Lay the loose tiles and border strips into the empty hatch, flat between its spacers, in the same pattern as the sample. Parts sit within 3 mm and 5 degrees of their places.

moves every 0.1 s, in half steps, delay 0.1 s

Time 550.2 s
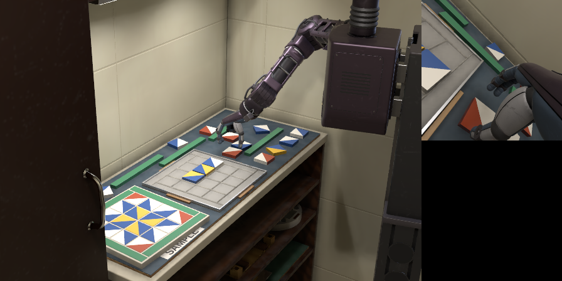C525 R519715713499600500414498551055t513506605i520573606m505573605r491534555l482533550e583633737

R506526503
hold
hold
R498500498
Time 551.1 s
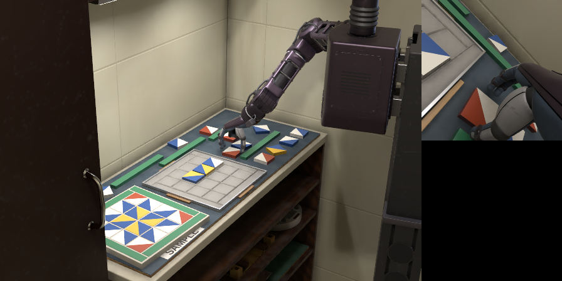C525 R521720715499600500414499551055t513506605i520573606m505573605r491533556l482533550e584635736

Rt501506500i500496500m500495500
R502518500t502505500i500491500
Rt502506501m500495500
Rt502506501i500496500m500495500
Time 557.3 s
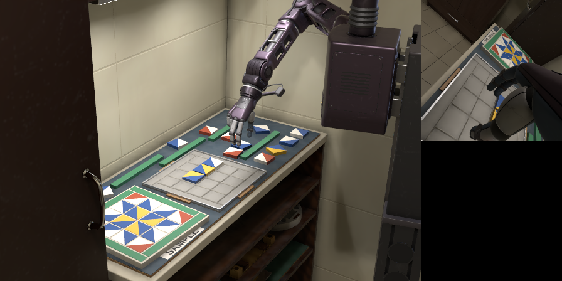C525 R527695679500600499439499421054t513506605i520573605m505573605r491533555l482533550e578613737

R530538541500574500500
R533542547500584502500
R533544547502586502500
R532544545502586502500
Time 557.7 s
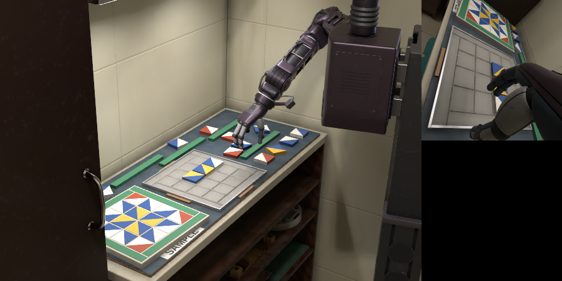C525 R533703688500600499409499459054t513506605i520573605m505573605r491533555l482533550e595627739

R532544545502586502500
R532538545500586502500
R532532545500584500500
R529524539502576500500
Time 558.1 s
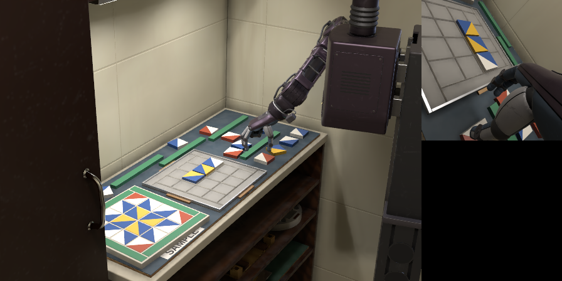C525 R540711697499600500402499518054t513506605i520573605m505573605r491533555l482533550e602634738

R524522532502564500500
R517518521502546500500e486514498
R510518514500530500500
R505522507500516500500
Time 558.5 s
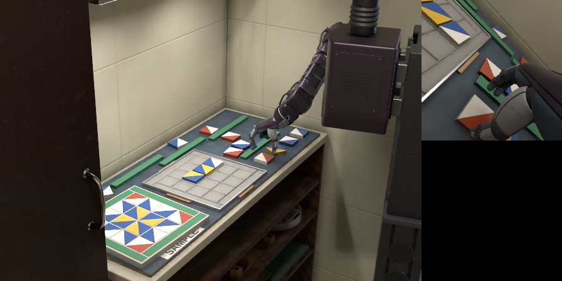C525 R544716703498600501416498555054t513506605i520573605m505573605r491533555l482533550e602638737

R504526503500508498500
R502518498
hold
hold
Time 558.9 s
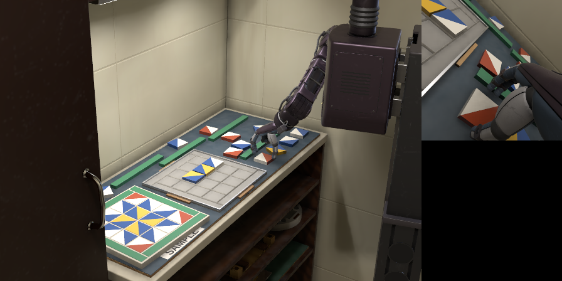C525 R545720704499600501420499559054t513506605i520573605m505573605r491533555l482533550e600641736

hold
R498510500
R498520500
R498518500
R500510498t500504500i500494500m500495500
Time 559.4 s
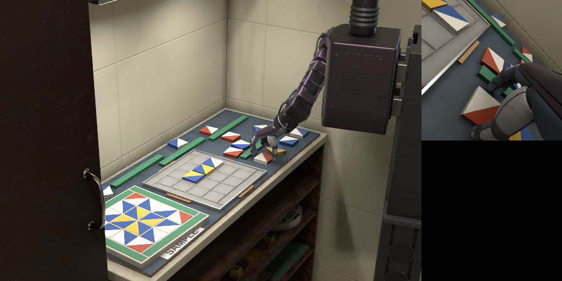C525 R545722705499600501420499559054t513506605i520573605m505573605r491533555l482533550e599642736

R500504498t500509500
Rm500495500
Rt500497499i500495500m500495500
Rt500502499i499497500m500498499
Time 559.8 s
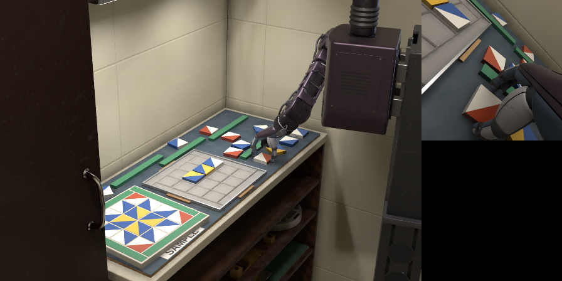C525 R545723704499600501419499559046t513510605i520568605m505569605r491533555l482533550e599643736

Rt501511499i499494500m500495499r500501498l500500499
Rt501522497i499493499m500493498r500500497l501500498
Rt501522497i499491499
Rt501522496i499488498m500489498r500500498l501501498
